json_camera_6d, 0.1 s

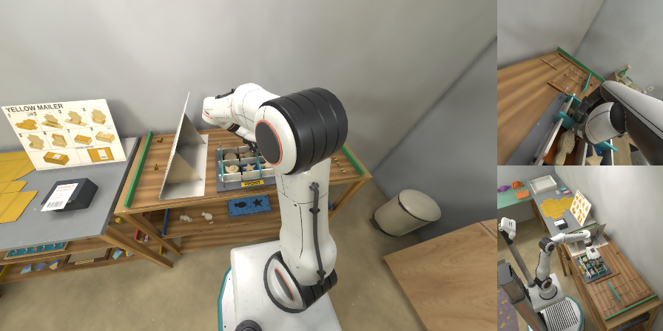R 35 -78 798, 8 59 80, 98 -18 3, 0, tips 21 56 176, 33 77 178, 8 77 177, -15 61 79, -31 60 72. Base. Camera 652, 0 -64 -77
{"arm": {"position": [0.035, -0.078, 0.798], "rotation": [-0.161, -0.785, 0.598, 0.983, -0.180, 0.030], "gripper": 0.000, "thumb": [0.021, 0.056, 0.176], "index": [0.033, 0.077, 0.178], "middle": [0.008, 0.077, 0.177], "ring": [-0.015, 0.061, 0.079], "little": [-0.031, 0.060, 0.072]}, "base": [0.000, 0.000, 0.000]}

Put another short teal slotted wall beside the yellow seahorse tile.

{"arm": {"position": [0.034, -0.076, 0.801], "rotation": [-0.161, -0.768, 0.619, 0.983, -0.179, 0.034], "gripper": 0.000, "thumb": [0.024, 0.089, 0.162], "index": [0.030, 0.060, 0.171], "middle": [0.007, 0.061, 0.169], "ring": [-0.015, 0.061, 0.079], "little": [-0.030, 0.059, 0.072]}, "base": [0.000, 0.000, 0.000]}
